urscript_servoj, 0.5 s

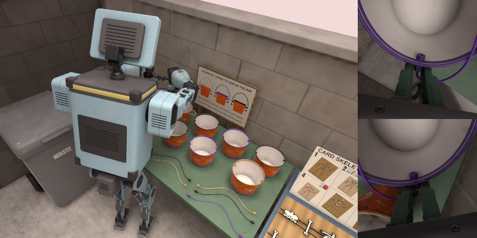R joints 92 11 -84 53 77 -86 -49, 604 -112 126, 1 -2 -100, 100 2 1, 12. L joints 93 8 -85 49 80 -85 -48, 599 83 125, -2 -1 -100, -100 -1 2, 12. Torso joints 490. Base. Camera -752 -506 1081, 75 18 -64, 28 -96 5
servoj([1.6046, 0.1992, -1.4678, 0.9234, 1.3480, -1.4949, -0.8634]) # right
rq_move(226) # right
servoj([1.6163, 0.1310, -1.4902, 0.8583, 1.3997, -1.4884, -0.8300]) # left
rq_move(226) # left
set_torso([0.490])
set_base([0.000, 0.000, 0.0000])

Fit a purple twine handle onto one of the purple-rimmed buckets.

servoj([1.6026, 0.2060, -1.4646, 0.9302, 1.3493, -1.4946, -0.8649]) # right
rq_move(196) # right
servoj([1.6149, 0.1340, -1.4865, 0.8565, 1.4013, -1.4872, -0.8362]) # left
rq_move(196) # left
set_base([0.000, 0.000, -0.0001])
